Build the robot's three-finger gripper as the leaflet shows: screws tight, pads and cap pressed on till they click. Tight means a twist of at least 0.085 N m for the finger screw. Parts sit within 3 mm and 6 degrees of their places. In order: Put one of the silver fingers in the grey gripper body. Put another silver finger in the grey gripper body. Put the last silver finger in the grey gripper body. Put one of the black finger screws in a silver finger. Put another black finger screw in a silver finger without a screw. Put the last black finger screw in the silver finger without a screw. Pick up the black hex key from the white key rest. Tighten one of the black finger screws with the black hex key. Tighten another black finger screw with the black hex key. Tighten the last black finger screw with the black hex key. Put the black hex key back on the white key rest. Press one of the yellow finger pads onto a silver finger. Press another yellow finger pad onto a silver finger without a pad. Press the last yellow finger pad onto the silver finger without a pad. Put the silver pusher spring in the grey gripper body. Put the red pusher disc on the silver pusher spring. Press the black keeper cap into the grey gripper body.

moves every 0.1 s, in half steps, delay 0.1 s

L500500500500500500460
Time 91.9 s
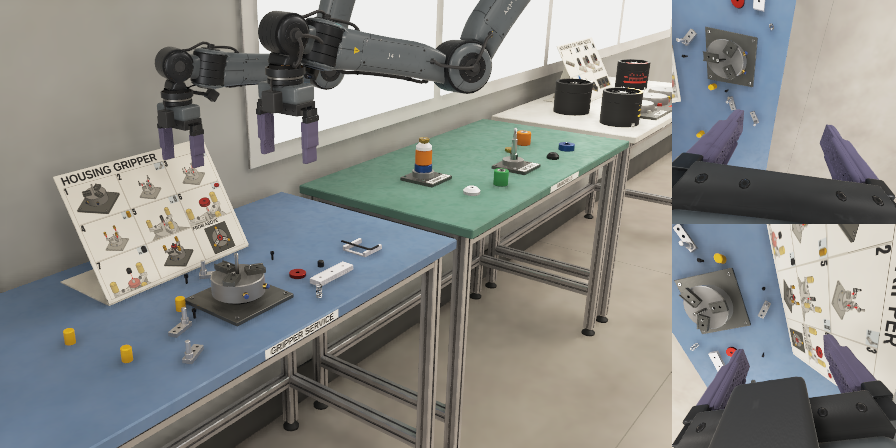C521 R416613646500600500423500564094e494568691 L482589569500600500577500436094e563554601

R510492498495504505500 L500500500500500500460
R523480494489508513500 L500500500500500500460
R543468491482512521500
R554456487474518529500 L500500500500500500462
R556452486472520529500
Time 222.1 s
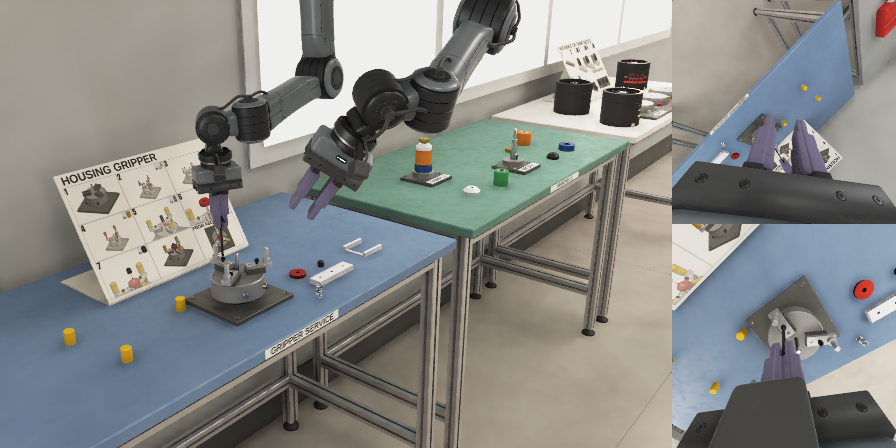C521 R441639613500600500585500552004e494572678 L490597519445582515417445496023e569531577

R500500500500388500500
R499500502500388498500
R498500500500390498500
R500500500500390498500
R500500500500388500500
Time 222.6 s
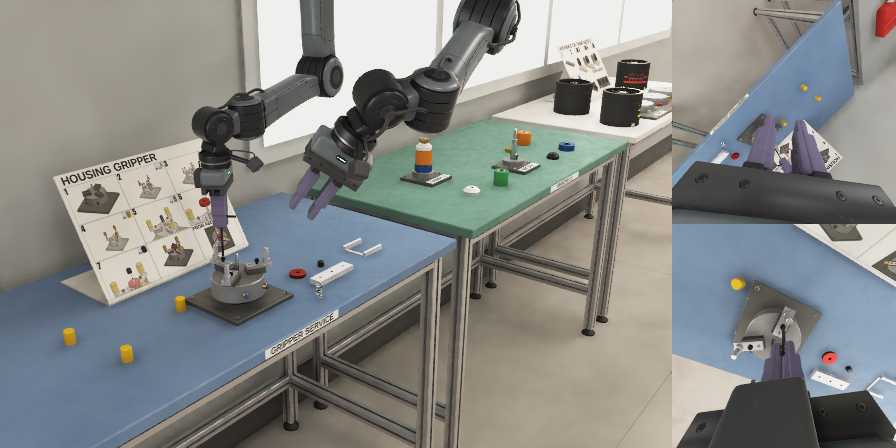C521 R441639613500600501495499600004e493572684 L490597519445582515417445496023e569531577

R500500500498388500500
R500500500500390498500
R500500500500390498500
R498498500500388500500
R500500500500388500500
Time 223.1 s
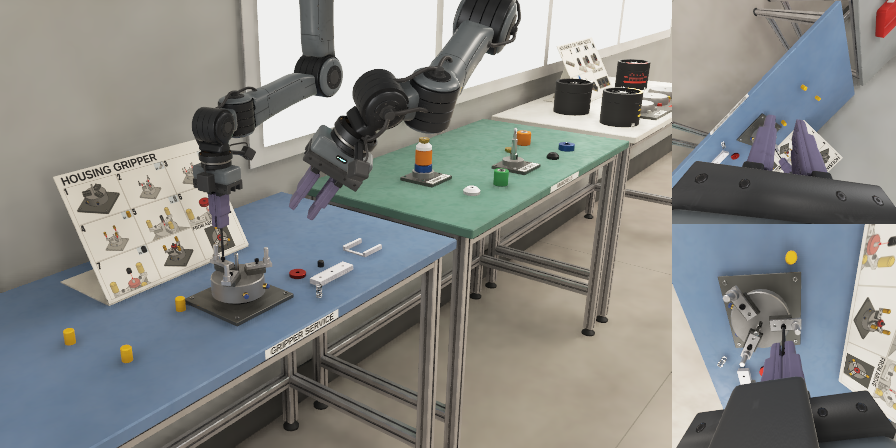C521 R441639613500600501410500543004e493572686 L490597519445582515417445496023e569531577

R500500500500390500500
R500500500500390500500
R498500500500388500500
R500500498500388498500
R500500498500390498500
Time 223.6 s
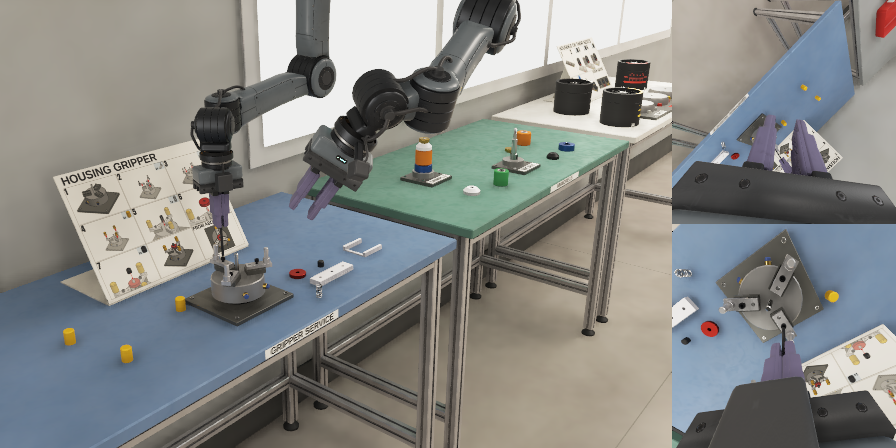C521 R441639614499600500413499450004e489572686 L490597519445582515417445496023e569531577

R500500500500388500500
R500500500500388500500
R500500498500388500500
R500500500502390500500e472498488
R500500500501390498500e491500490
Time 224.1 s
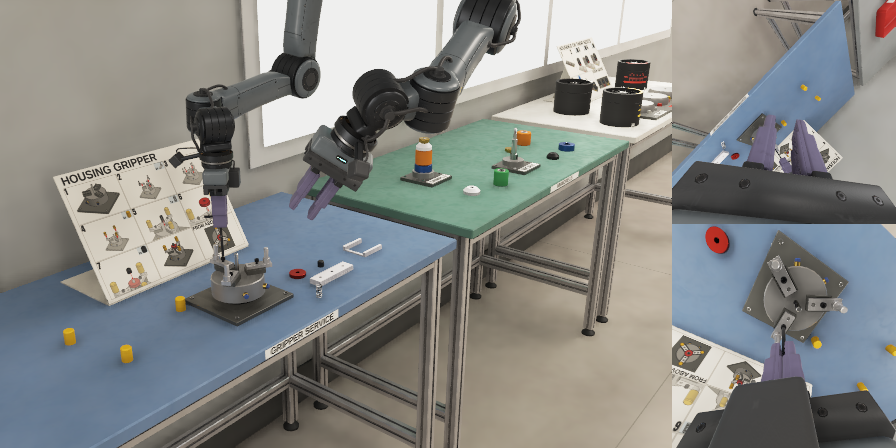C521 R441639613499600499513499401004e479571684 L490597519445582515417445496023e569531577

R504500499500388498500e501500494
R502500500500388500500e504500499
R500500500500392500500e508502498
R501500498500414500500e501500498
R500500500500440500500e496500501
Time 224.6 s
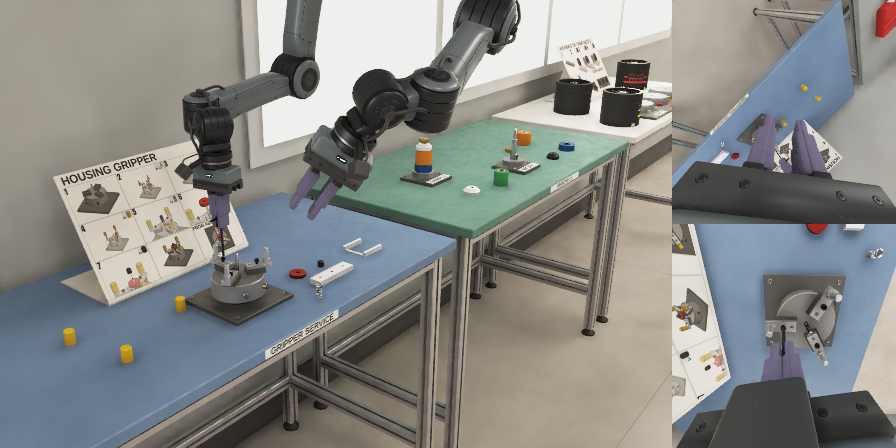C521 R441639613501600500588499453004e479571682 L490597519445582515417445496023e569531577

R498500500500468500500
hold
hold
hold
R500500500500498500500
hold
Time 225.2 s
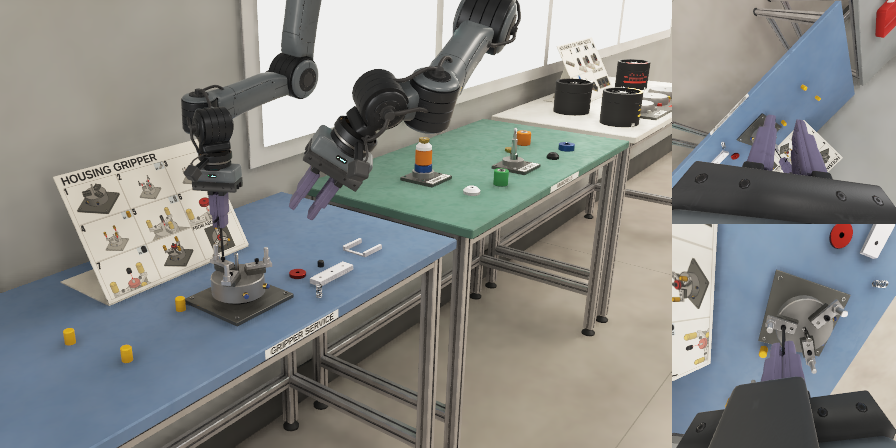C521 R441639613500600500598500479004e478571682 L490597519445582515417445496023e569531577

R500502498
R500506498
R500506500
R500506502500506500500
R500506500500530500500
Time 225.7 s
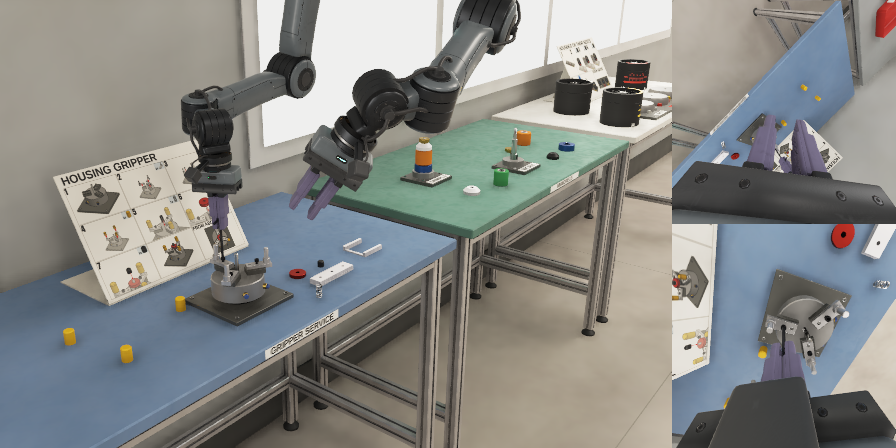C521 R441640613500600500598500480004e477571683 L490597519445582515417445496023e569531577

R500504500500558500500
R500502500498586500500
R500502500498602500500
R500500500500608500500
R500500500502610500500
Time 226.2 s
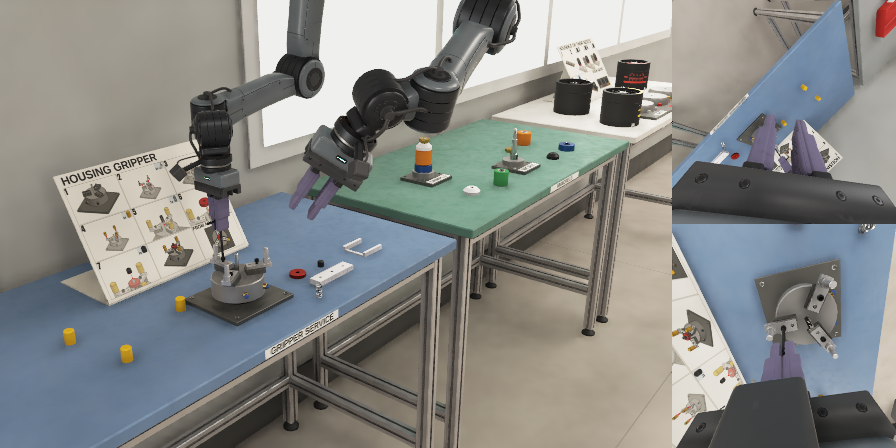C521 R441641613500600499568499427004e483572685 L490597519445582515417445496023e569531577

R500500502500612500500
R500500502500612500500
R500500502500610500500
R500500500500610500500
R500500500500608500500
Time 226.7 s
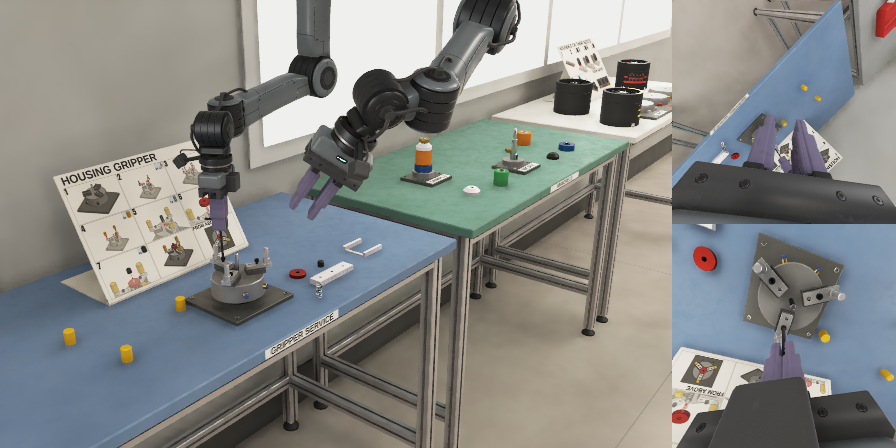C521 R441641613499600500480500402004e490572686 L490597519445582515417445496023e569531577

R500500500500610498500
R500500502500610498500
R502500501500610500500
R502500500500608500500
R500502500500608500500
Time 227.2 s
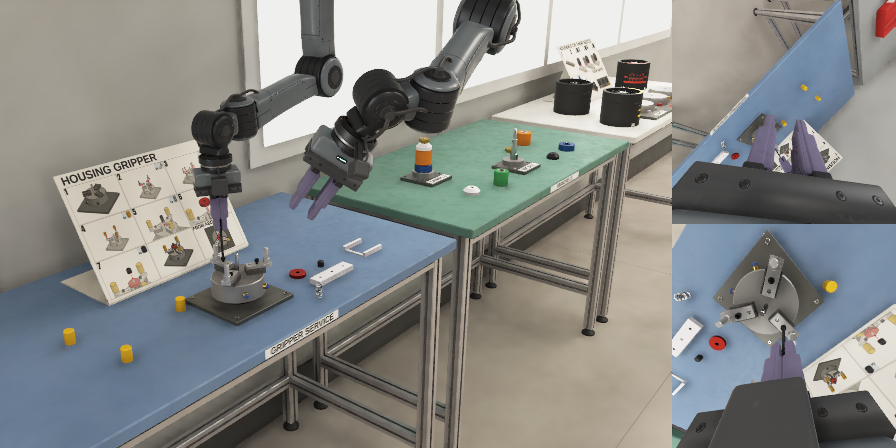C521 R441641614500600501402500480004e493572686 L490597519445582515417445496023e569531577

R500502500500610500500
R502502500498610500500e509502477
R502502500498610500500
R502502500500610500500
R500502500500608500500
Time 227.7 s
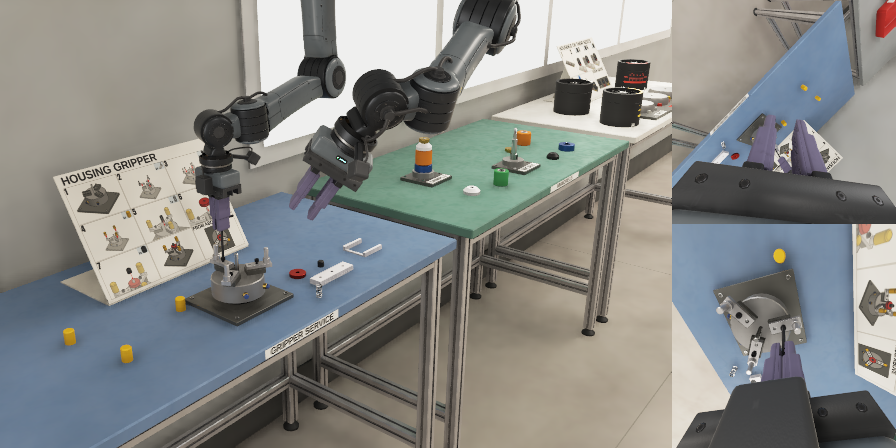C521 R441641614500600500434500575004e495572681 L490597519445582515417445496023e569532577

R500502498500608500500
R500502498500610500500
R500502498500610500500
R500502500500610500500
R500502500502610500500e509494471
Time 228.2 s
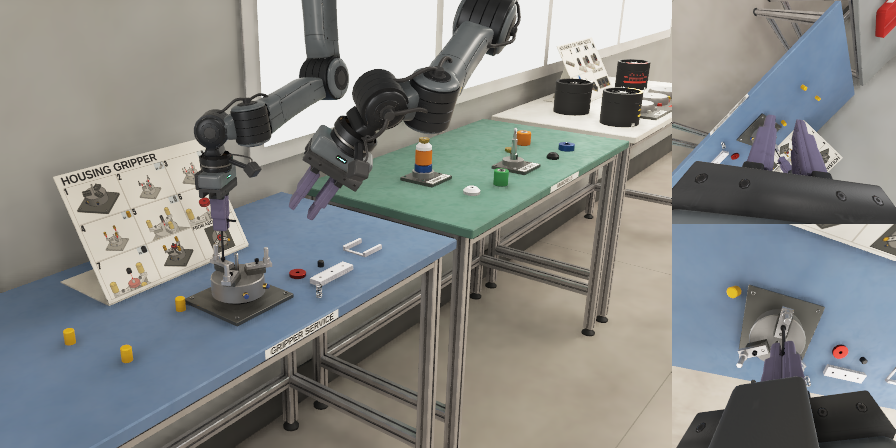C521 R441641613501600500523500597004e497571671 L490597519445582515417445496023e569532577

R500502500502610500500e502498491
R500502500500608500500e502500500
R500502500500610500500e501500498
R498502500500608500500e500500498
R500502500502594500500e498500500
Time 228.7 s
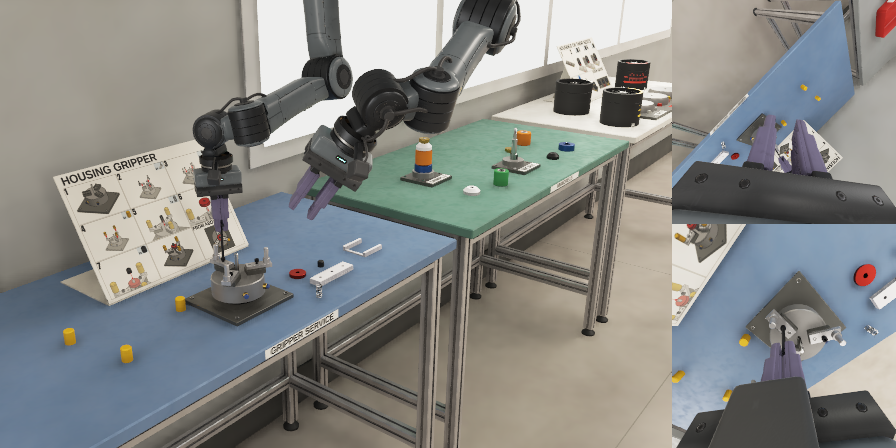C521 R441641613500600499598500518004e499571667 L490597519445582515417445496023e569531577

R500500502502572500500e497500503
R500492502500540500500e488502511
R500486500500510500500e477506522
R500490500500484500500e476506529
R498496500500462500500e486504528
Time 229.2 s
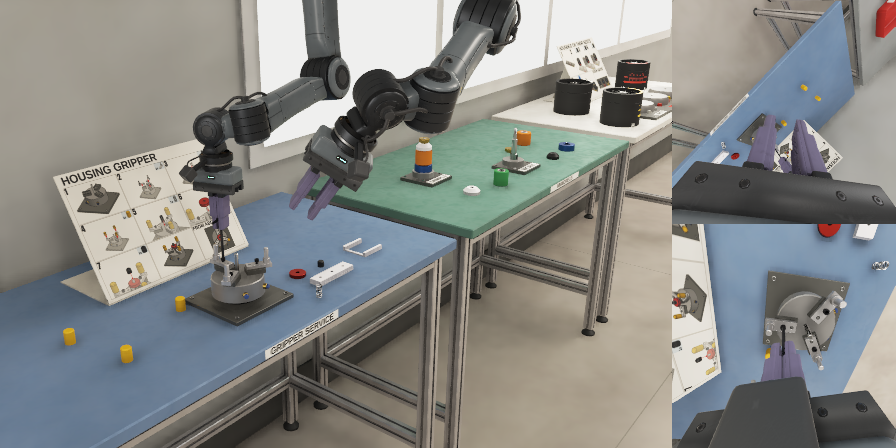C521 R441640613500600500593500464004e496571669 L490597519445582515417445496023e569531577

R500498500500428500500
R500498500500402500500
R502500501500390498500
R502500501500388498500
R500500500498390500500
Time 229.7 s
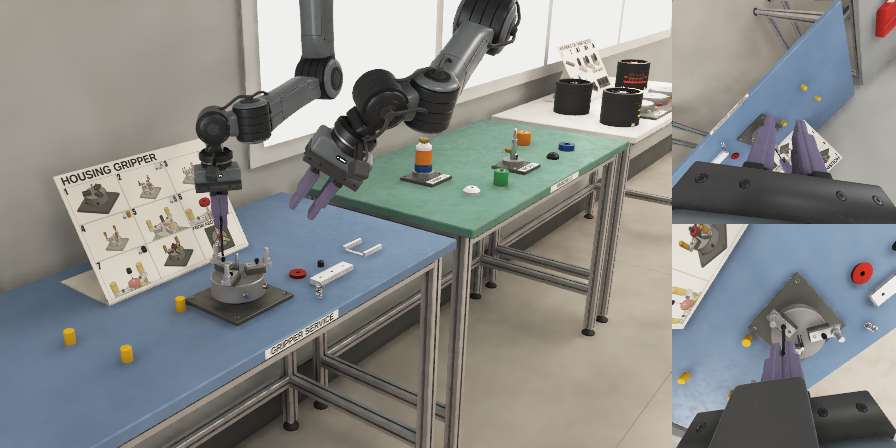C521 R441639613500600500597500525004e493572679 L490597519445582515417445496023e569532577

R498500500498390500500
R500500500500388498500
R500500502500388500500
R500500502500390500500
R499500502500390498500
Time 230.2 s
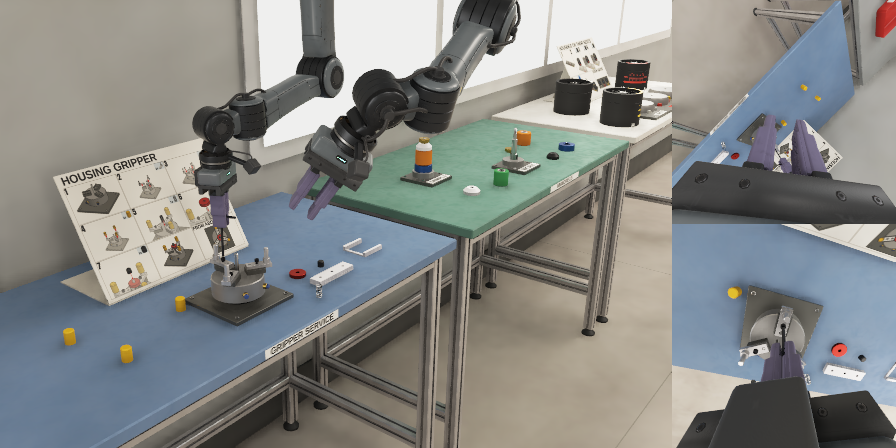C521 R441639613500600500513500599004e494572685 L490597519445582515417445496023e569531577

R498498500500388498500
R500500500500388500500
R498500500500388500500
R498500500500388500500
R500500498500390498500
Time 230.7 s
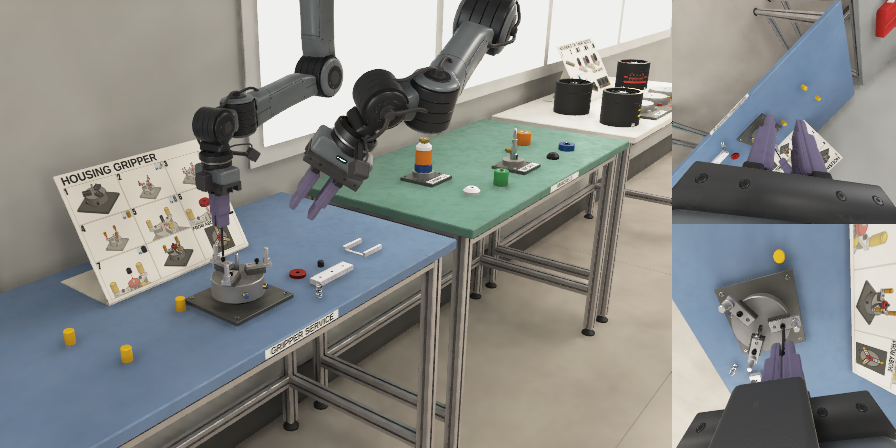C521 R441639614500600501419499559004e493572687 L490597519445582515417445496023e569532577

R500500500500390498500
R500500498500388500500
R498500499500388500500
R498500499500388500500
R500500498500388498500
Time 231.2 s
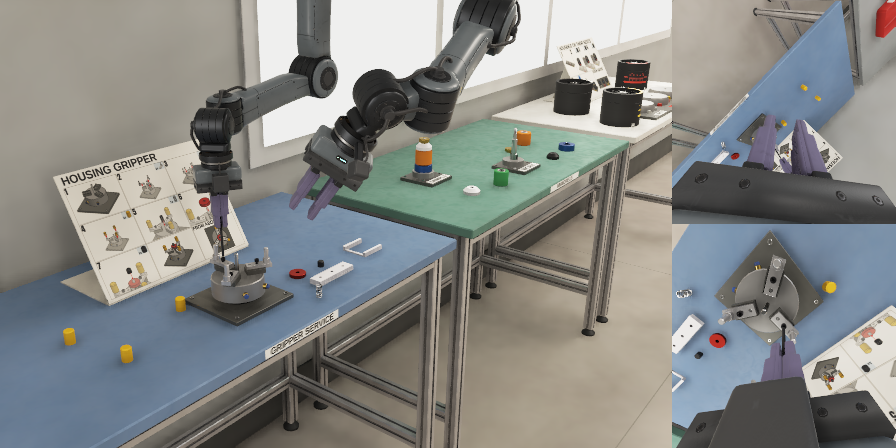C521 R441639614499600500409500458004e489572685 L490597519445582515417445496023e569532577

R500500500500390498500
R500500498500390500500
R500500498500388500500
R500500500500390500500e463494493
R500500500500390500500e480496495
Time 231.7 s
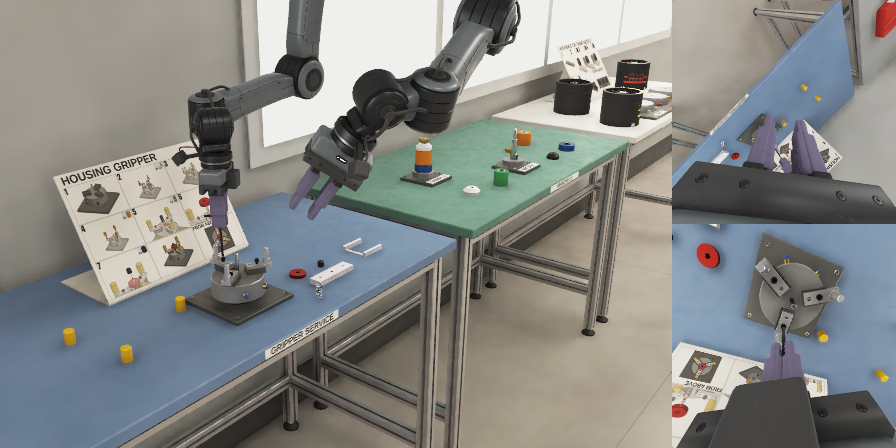C521 R441639613499600500483500401004e480572683 L490597519445582515417445496023e569532577

R504500499500388500500e499498496
R502500500500388500500e503500497
R500500500500394500500e500498498
R500500500500414500500e500498498
R500500500500438500500e502500500
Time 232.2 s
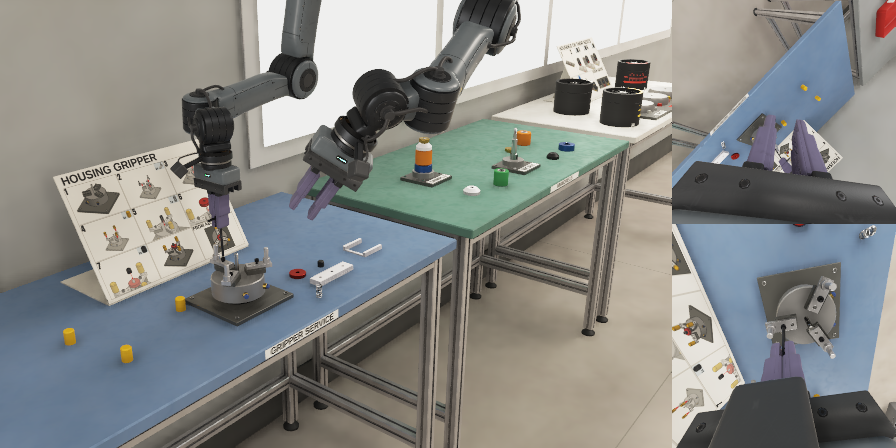C521 R441639613500600500584500445004e478571683 L490597519445582515417445496023e569532577

R502500500500468500500
hold
R500500500500498500500
hold
hold
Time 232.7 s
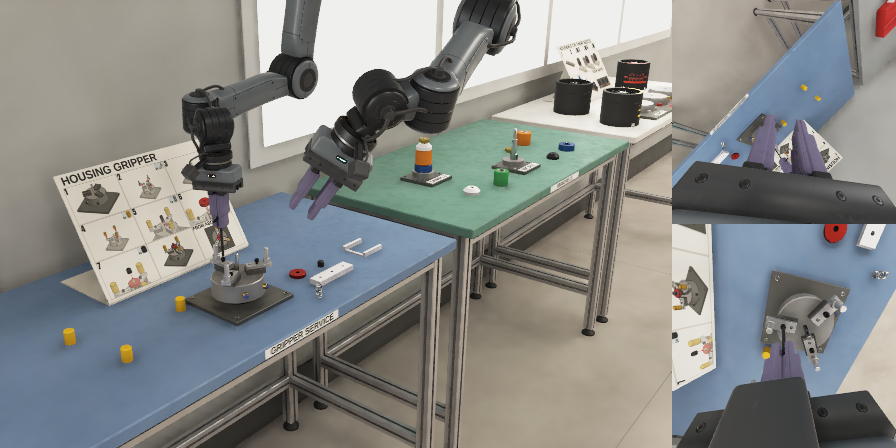C521 R441639613500600500596500472004e478571683 L490597519445582515417445496023e569532577

R500502498
hold
R498504499
R500504500
R500506500
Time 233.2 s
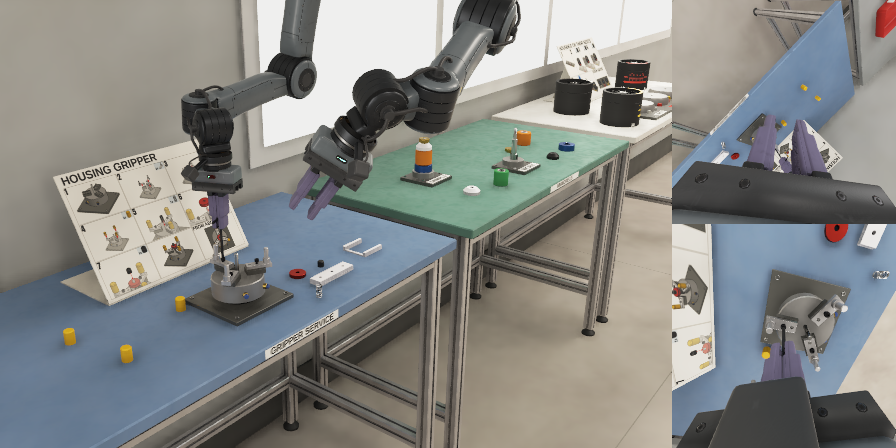C521 R441640613500600500596500472004e477571683 L490597519445582515417445496023e569532577

R502508500500506500500
R500506500500530500500
R500502500500558500500
R500500500500586500500
R500500500500602500500
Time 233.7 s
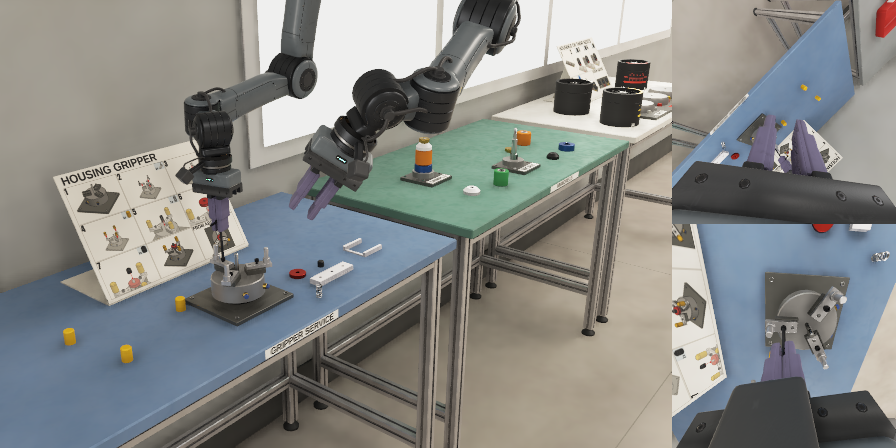C521 R441641613500600500587500451004e479571684 L490597519445582515417445496023e569532577

R500502502500610500500
R502502501500610500500
R502502501500610500500
R502502500500610498500
R502502500500610498500
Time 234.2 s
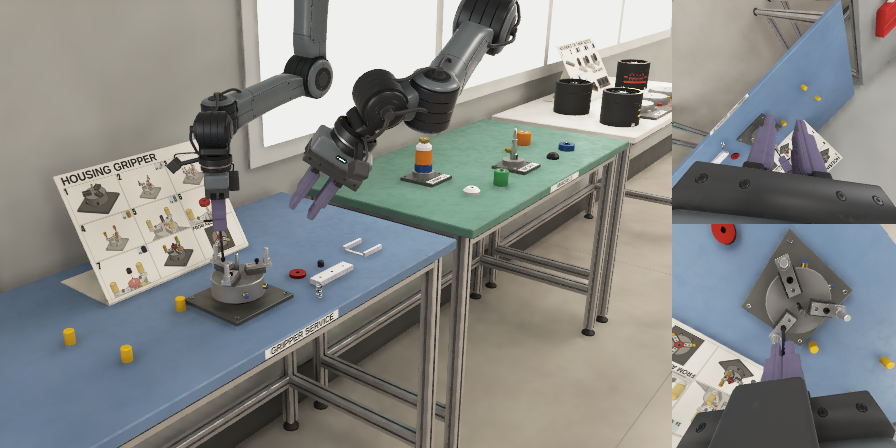C521 R441641613500600500503500400004e487572686 L490597519445582515417445496023e569531577

R502502500500610500500
R501502498500610500500
R501502498500612498500
R501502498498612499500
R501502498498612500500
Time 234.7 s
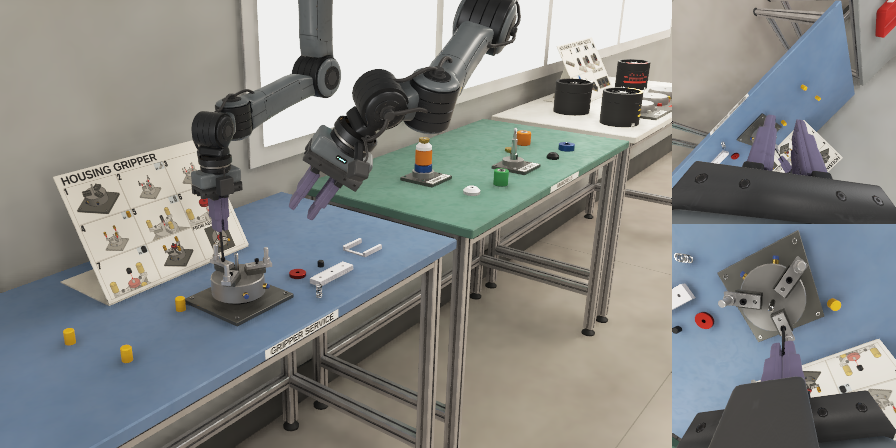C521 R440641613500600501415500448004e492572686 L490597519445582515417445496023e569532577

R501502498500610500500
R500502498500610500500
R500502498498610500500e509500479
R500502498498610500500
R500502498500610502500
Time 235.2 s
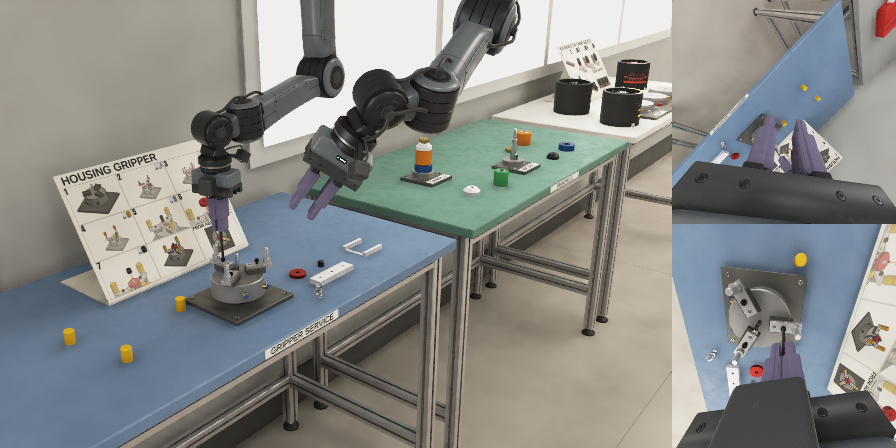C521 R441641613500600500413500549004e494572683 L490597519445582515417445496023e569532577

R500502500500610502500
R500502500500610500500
R500502500500612500500
R500502500500612500500
R500502500500610500500
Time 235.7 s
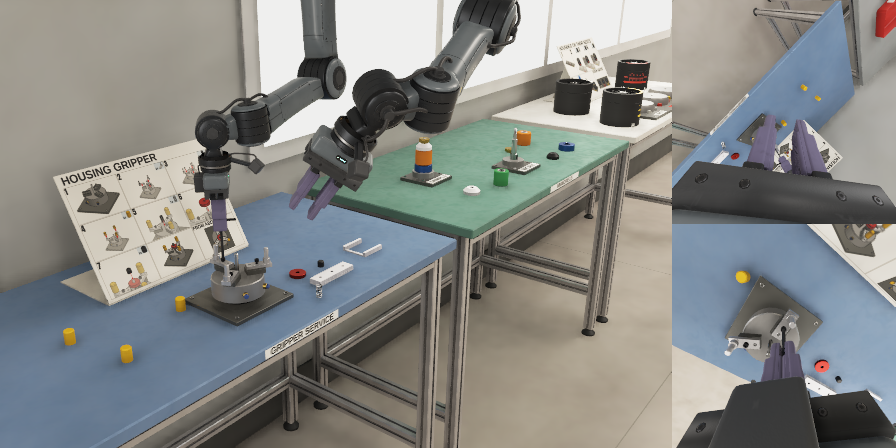C521 R441642613500600500500500600004e495572676 L490597519445582515417445496023e569532577

R502502500500610500500
R502502500500610500500e515492468
R502502500500610500500e505498495
R500502500500610500500e502500500
R500502500500610500500e500500500
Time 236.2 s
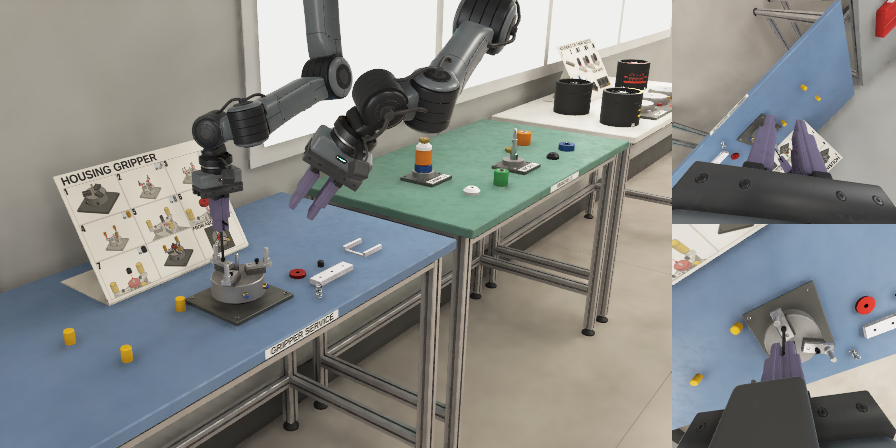C521 R441642613500600500587500549004e498571667 L490597519445582515417445496023e569531577

R502502500500606500500e499500502
R502502500500592500500e499500504
R502500500502574500500e497500503
R500494500500542500500e488502509
R500486500500510500500
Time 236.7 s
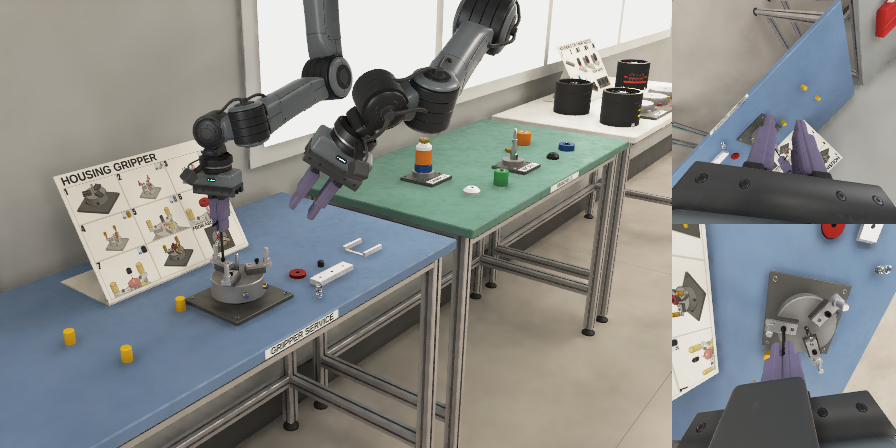C521 R441642613500600500592500461004e498571667 L490597519445582515417445496023e569531577

R500488500500484500500
R498496500500462500500
R500500500500428500500
R498500500500400500500
R498500500500390498500
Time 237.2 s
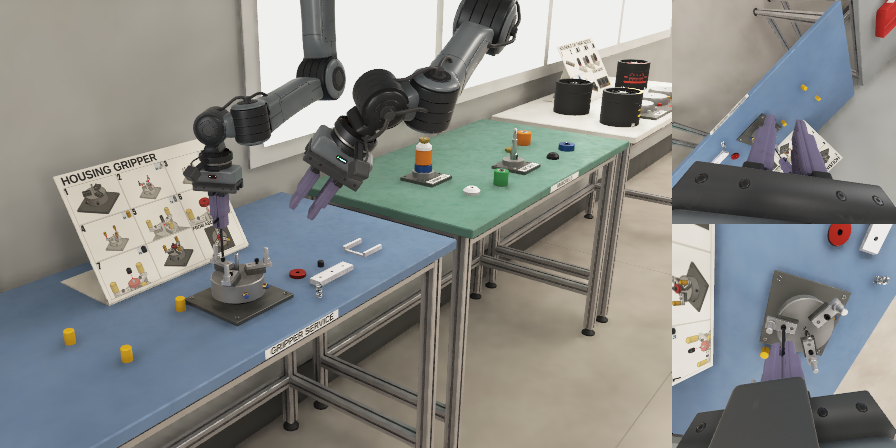C521 R441640613500600500599500485004e494572673 L490597519445582515417445496023e569532577

R500498500500388498500
R500498500498390500500
R500500500498390500500
R500502500500388500500
R498500499500390500500
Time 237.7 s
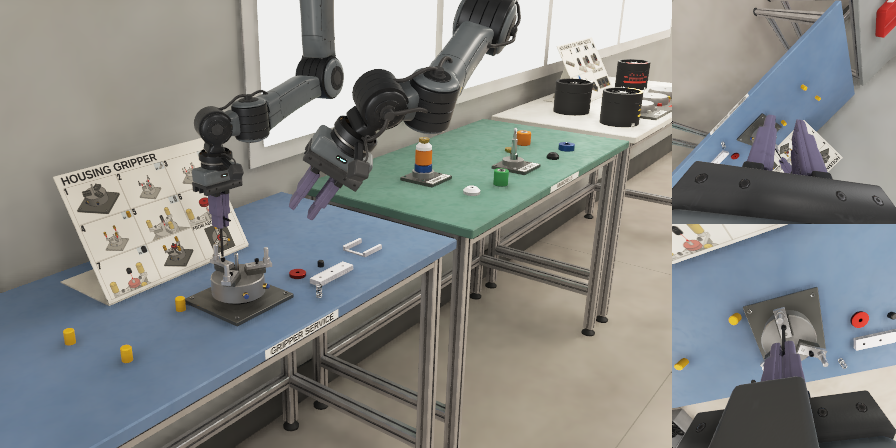C521 R441640613500600500561500580004e494572682 L490597519445582515417445496023e569532577

R498500500500390498500
R500500500500388498500
R500500498500390500500
R500498498500390500500
R500498500500388498500
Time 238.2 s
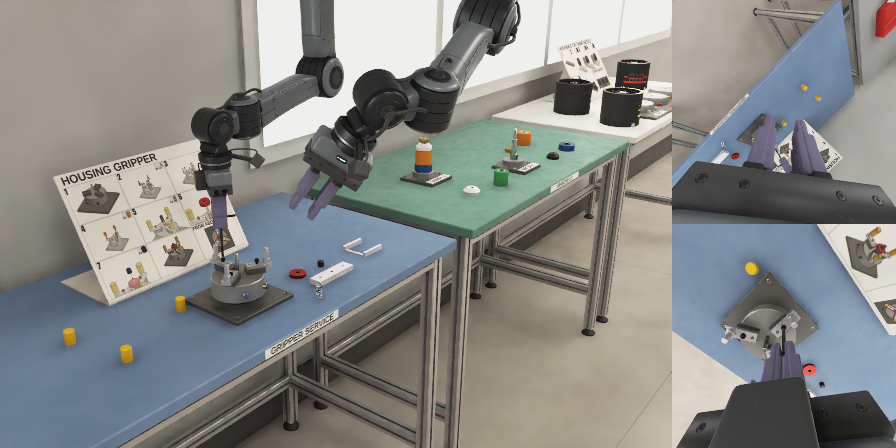C521 R441640613500600500460499591004e493572686 L490597519445582515417445496023e569532577

R502500500500388498500
R501502498500388500500
R500500498500388500500
R500500500500390498500
R500500500500390498500
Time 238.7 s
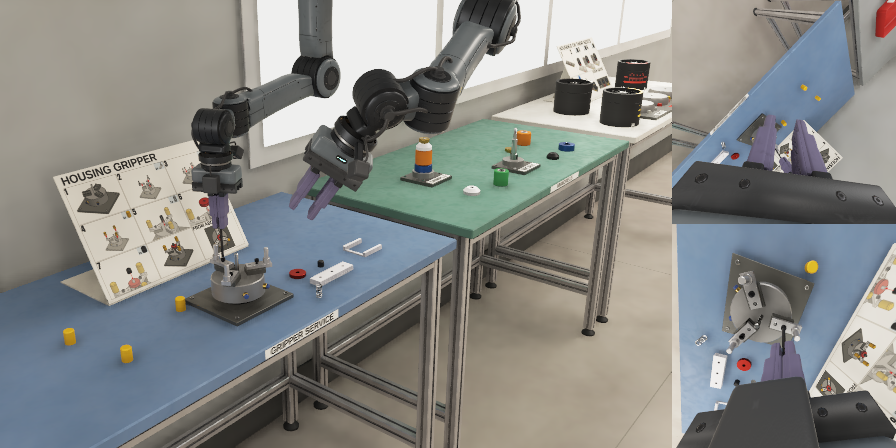C521 R441640613500600500400500508004e491572686 L490597519445582515417445496023e569532577

R500500500500388500500
R500500500500388500500
R502500500500390498500
R500500500500390498500e462496489
R500500500500388500500
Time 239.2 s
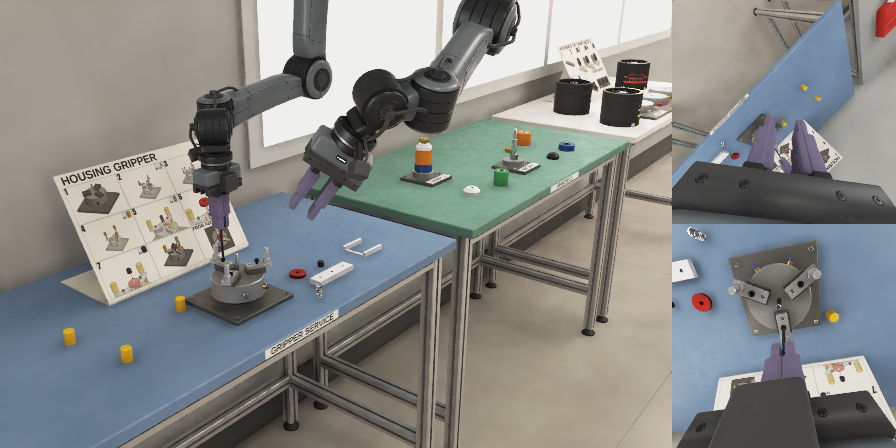C521 R441640613500600500446500416004e486572684 L490597519445582515417445496023e569532577

R500500500500388500500e459496494
R500500500500390500500e486500493
R500500502500390500500e499500496
R502500501500388500500e500498498
R500500500500392500500e500498500
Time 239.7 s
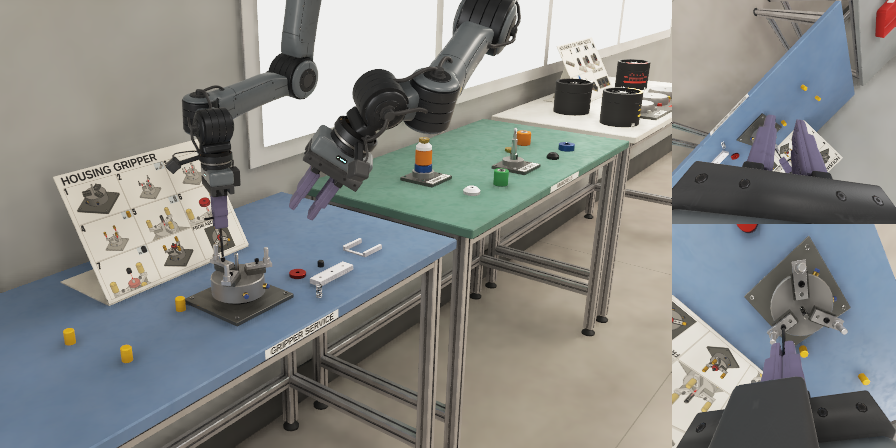C521 R441640613500600500547500412004e478572683 L490597519445582515417445496023e569532577

R500500500500414500500e504498499
R500500500500440500500e502500500
R498500500500468500500
hold
R500500500
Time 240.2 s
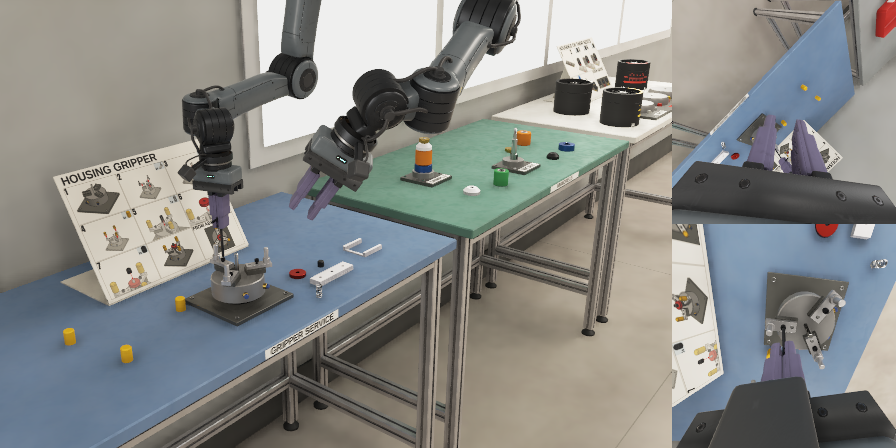C521 R441640613500600500593500463004e478571683 L490597519445582515417445496023e569532577

R502500500500500500500
hold
hold
R500502502
R500504500500502500500
